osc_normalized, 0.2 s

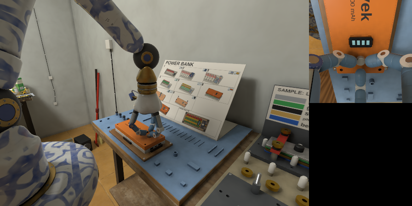R 407 42 915, 1 0 -100, 94 -34 1, 16, tips 0 -15 133, 15 8 133, -14 8 132. Base. Camera 197 -349 1184, 48 81 -33, 86 -51 -1

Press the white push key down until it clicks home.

[0.005, 0.000, -0.003, 0.001, 0.006, 0.000, 0.88, 0.000, 0.013, 0.000, -0.012, -0.013, 0.000, 0.013, -0.007, 0.001, 0.000, 0.000, 0.000]
